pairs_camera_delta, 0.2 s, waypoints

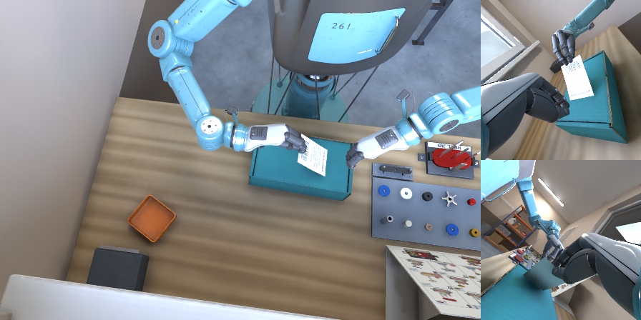R 146 -33 871, 78 33 53, 61 -19 -77, 0, tips 16 40 123, 21 51 125, 4 51 124. L 283 0 889, -24 42 87, 88 -29 38, 0, tips 15 -41 124, 21 -51 125, 4 -49 124. Base. Camera 969, 0 -33 -94

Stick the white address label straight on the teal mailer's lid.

R: position x=-10 y=+7 z=+19 rotation rx=+0.8 ry=+0.3 rz=+1.4 grip=+1 thumb thumb_x=+3 thumb_y=+11 thumb_z=-4 index index_x=+0 index_y=-9 index_z=-4 middle middle_x=+0 middle_y=-4 middle_z=-2 | L: position x=-50 y=-6 z=+13 rotation rx=+0.0 ry=+0.3 rz=-0.4 thumb thumb_x=+1 thumb_y=-3 thumb_z=-1 index index_x=+0 index_y=+3 index_z=-1 middle middle_x=+0 middle_y=+1 middle_z=+0 | base forward=+0 left=+0 turn_left=+0.0
